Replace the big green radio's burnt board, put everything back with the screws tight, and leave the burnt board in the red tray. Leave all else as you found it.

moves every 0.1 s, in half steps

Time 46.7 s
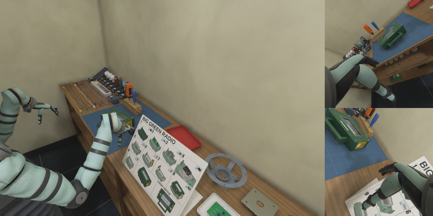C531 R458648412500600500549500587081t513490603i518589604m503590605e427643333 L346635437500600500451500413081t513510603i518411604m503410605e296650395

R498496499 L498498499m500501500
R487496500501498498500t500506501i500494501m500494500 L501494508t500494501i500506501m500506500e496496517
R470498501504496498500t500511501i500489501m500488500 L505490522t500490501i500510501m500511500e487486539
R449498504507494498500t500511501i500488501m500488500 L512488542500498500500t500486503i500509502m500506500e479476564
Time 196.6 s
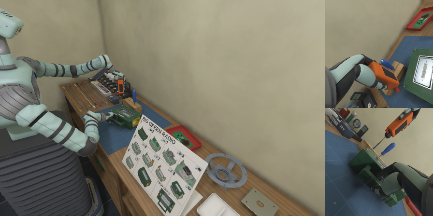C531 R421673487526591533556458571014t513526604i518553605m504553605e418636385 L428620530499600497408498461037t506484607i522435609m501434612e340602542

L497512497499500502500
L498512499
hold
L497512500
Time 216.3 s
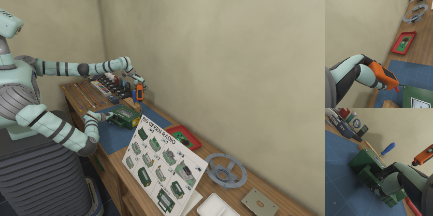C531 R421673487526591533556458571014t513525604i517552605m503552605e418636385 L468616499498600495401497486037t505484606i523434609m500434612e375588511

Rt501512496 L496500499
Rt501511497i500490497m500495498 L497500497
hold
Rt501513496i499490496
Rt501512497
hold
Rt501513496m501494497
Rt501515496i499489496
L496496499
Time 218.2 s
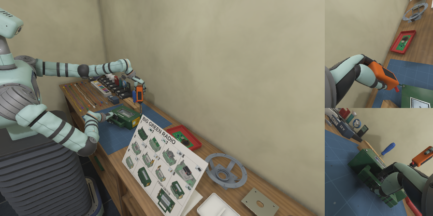C531 R421673487526591533556458571015t513525604i517552605m503552605e418636385 L468620499498600495401497486037t505484606i523434609m500434612e374591511

L497510497
L497510497
L496514499
Rt501513496i499489496m500494497
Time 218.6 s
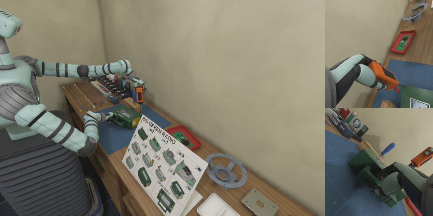C531 R421673487526591533556458571015t513525604i518552605m503553606e418635385 L468620499499600496401498486037t505484606i523434609m500433612e374591511

L499514502
Rt501513496i500488496
Rt501514495i500487495m501493497
Rt501515495
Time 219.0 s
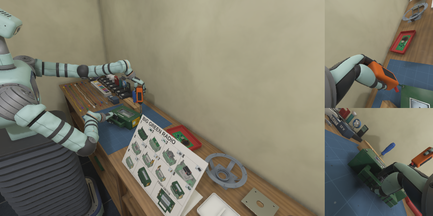C531 R421673487526591533556458571014t513526604i518552605m503553605e418635385 L468620499499600496401498486037t505484606i523434609m500434612e374591511

hold
Rt501516495i499486495m500492497
Rt501517494i499485494 L497510503
hold
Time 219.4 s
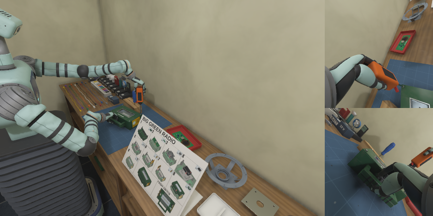C531 R421673487526591533556458571014t513526604i518552605m504553605e418636385 L468621499499600496401498486037t505484606i523434609m500434612e374591511

L497510500
Rt501516495i499486495
hold
hold
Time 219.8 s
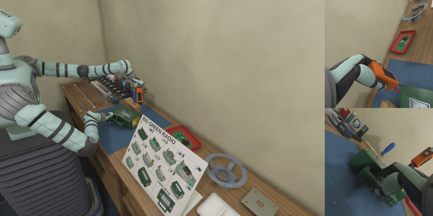C531 R421673487526591533556458571014t513526604i518552605m503553606e418636385 L468621499499600496401498486037t505484606i523434609m500433612e374591511

Rt501513496i499488495m500493497
Rt501512497i499489496m500494497
Rt501511497
L497510500
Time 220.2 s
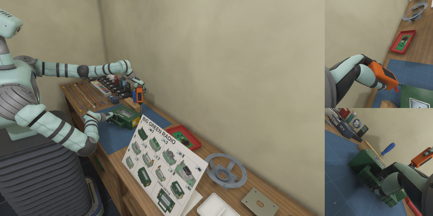C531 R421673487526591533556458571015t513525604i517552605m503553605e418636385 L468621499499600496401498486037t505484606i523434609m500433612e374591511

hold
hold
Rt501513496
hold
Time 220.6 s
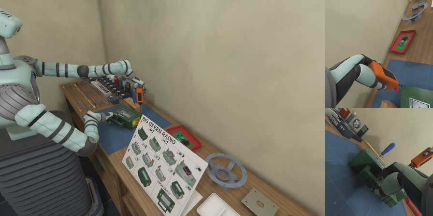C531 R421673487526591533556458571015t513525604i517552605m503553605e418636385 L468621499499600496401498486037t505484606i523434609m500433612e374591511

L496510502
hold
Rt501514495i500488495m501493497
hold
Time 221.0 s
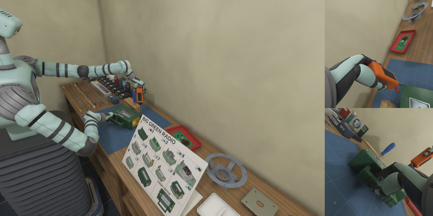C531 R421673487526591533556458571014t513525604i517552605m503553605e418636385 L468621499499600496401498486037t506484607i523434609m500434612e374592511

Rt501515495i500487495
Rt502518494i500485494m500492496
Rt502522492i500483493m500490496
hold
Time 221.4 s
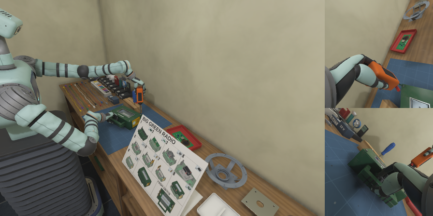C531 R421673487526591533556458571014t513526604i518552605m503552605e418636385 L468621499498600496401498485038t510484607i521433609m499435612e374592511

L497510497
Rt502520493m500491496
Rt501517494i498486494m500492496
Rt501515495i498487495m500493497
Rt501514496i498488496
Rt501513496m501494497
Rt501512497i499489496
Rt501511497
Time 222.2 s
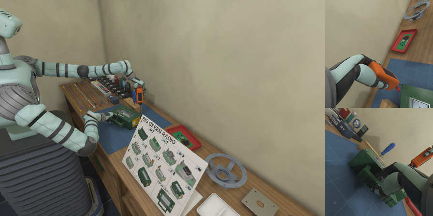C531 R421673487526591533556458571015t513525604i518552605m504552605e418636385 L468621499498600496401498484038t510484607i521433609m499435612e374591511

Ri499490496 L498510499500504500500
L498504499500494503500
Rt501513497i499489496 L497494497502480504500
Rt502515495i499488495 L497492497502472504500
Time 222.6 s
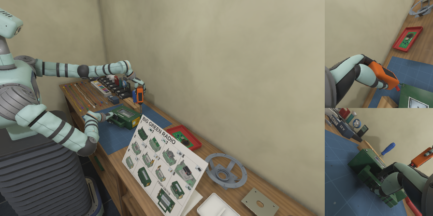C531 R421673487526591533556458571015t513525604i518552605m504552605e418636385 L468621499497600496403496476038t508484607i522434609m500434612e375591510

Rt502516495i499487495m500493497 L497492497502470501500
L494488498500478500500
Rt502517494 L493484499
L494482500
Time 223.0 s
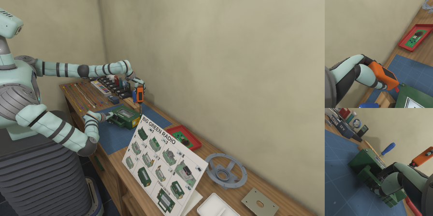C531 R421673487526591533556458572014t513525604i517552605m504552605e418636385 L468620499497600496408496461037t506483606i523434609m500433612e376590508

L497480500
Ri500486495 L488478505502498501500
Rt502518494m500492497 L474478515502496501500
R497496497 L456482530500492500500
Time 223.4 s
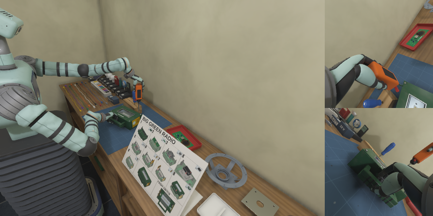C531 R421673487526591533556458572014t513525604i517552605m503552605e418636385 L464616502497600496409496459037t506483606i523434609m500433612e375589511

R494496495 L435490545500488500500
R489496491t501516495i500487495m501493497 L421494556500484500500
R485496484t501514496 L413494562499482502500
R482496482500498500500t501512497i500488496m500494497 L410492565499482502500
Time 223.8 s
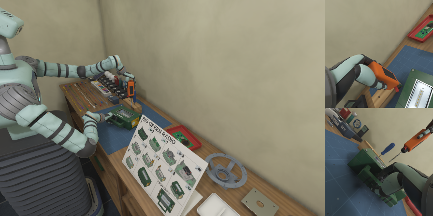C531 R419673485526591533556458572014t513525604i518552605m504553606e418636383 L448615515498600496415496448037t505483606i523434609m500433612e364597524

R480496480t501511497i499489496 L413492565500482500500
R480496480i499490496 L428494575500482500500
R479496482t501510497 L449494590500482503500
R482496482 L478496600500482503500
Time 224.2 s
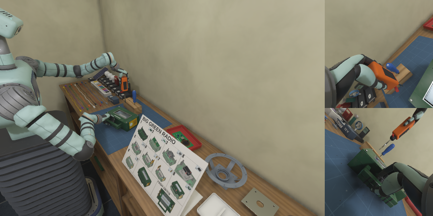C531 R416673482526591533555458572015t512525604i517552605m503552605e416638380 L435615533499600495423496437037t505483606i523434609m500433612e351600535

R483496483t502512497e502502489 L505496599500484500500
R484498481t502515496i500489496 L518494587500486500500
R484496481501498498500t503517495i500487495m501493497 L518494571502490501500
R483496480t502516495 L512494547503492500500
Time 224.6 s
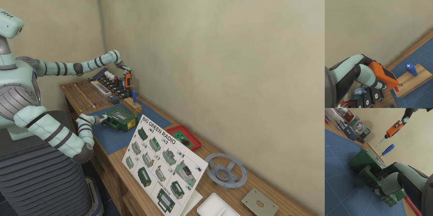C531 R413673479526591533555458572014t513526604i518552605m503553605e416638377 L439615551498600494429495430037t505483606i523434609m500433612e351596537

R482496482t502515495 L506496526
R482496482t502514496 L501498511501498498500
R482496482 L499500502
R486496485 L497500497
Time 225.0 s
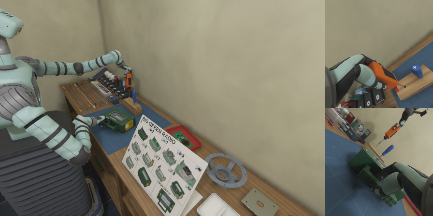C531 R410673476526591533554458572015t513526604i518552605m504553605e414640374 L439616554499600494430495429037t505483606i523434609m500433612e352595536

R491496489 L498500496
Rt502513496i499488496
Rm500493497
hold
Rt502512496
hold
Rt502511497i500489496
Rt502512496
Rt502513496i500487495 L498492496
Rt502514496
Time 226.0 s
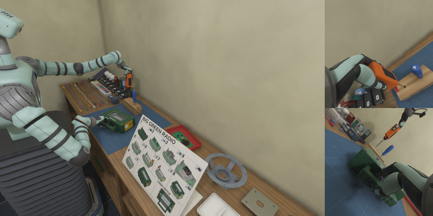C531 R409673475526591533554458572015t513526604i518552605m504553605e413640374 L440617554499600495430496429037t505483606i523434609m500433612e352595536

Ri499487495
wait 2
Rt501509498i499492497m500495498 L494502495500498497500
R495494496t500501500i500499500m500499500 L491510495
Rt500499500i501501500m500501500 L490514497500500497500
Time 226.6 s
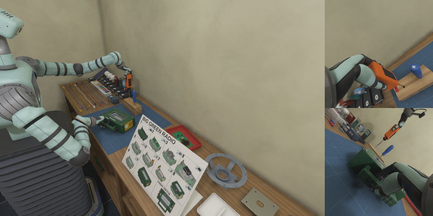C531 R409673475526591533554458572016t513525604i517553605m503554606e413640374 L439619554501600494430496428037t505483606i523434609m500433612e351597537

R497492497t500499500i501501500m500501500 L491514498500500497500
Rt500498499i500501499m500502499 L494516498
R498492496t500497500i500502500m500502500 L498516499
R500486497t500493500i500508500m500508499 L500516497
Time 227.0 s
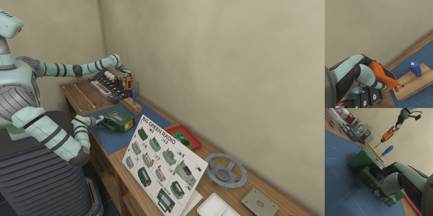C531 R409672475526591534554458572021t513523604i518556605m503556606e413640373 L438623554502600494430497428037t505483606i523434609m500433612e349600537

R500476497i500509499m500509499 L498520496
R500460497i499506499m500506499e512490505 L497532497
R498448499i499502500m500501500e515490507 L498552499
R500446503 L499568502
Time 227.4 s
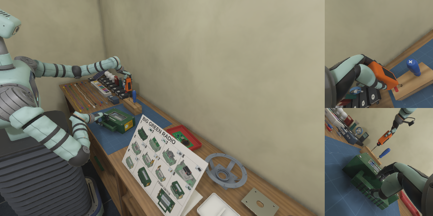C531 R408664474526590534554457572034t512517604i518564605m503564605e415638374 L438629553502600495431498428037t505483606i523434609m500433612e349602536

R503450505t500499500 L502552504
R500460500i500499500 L498526499
R495474496 L495510493
R494486495 L495498493
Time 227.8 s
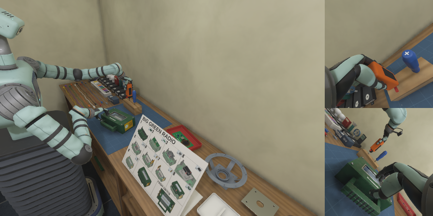C531 R409657475526591533554458573034t512516604i517563605m503563605e415639375 L439638554501600494430497428037t505483606i523434609m500433612e348606535

hold
hold
hold
L498496499
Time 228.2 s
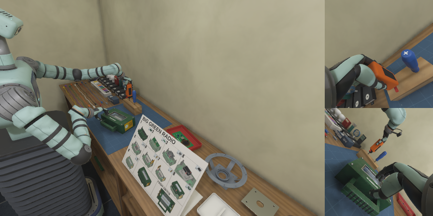C531 R409656475526591534554458572034t512516604i517563605m503563605e415639375 L439638554502600494430497428037t505483606i523434609m500433612e348606535

R500496497t500497500i500503500m500503500 L497498497t507474496i498510500m501511499
R502494494t500491500i500509500m500509500 Lt502491500i499503500m500504500
R505492491t500486500i500514500m500514500 Lt500501500i500499500m500499500
R510488488t500485500i500515500m500515500 Lt499501500i500499500
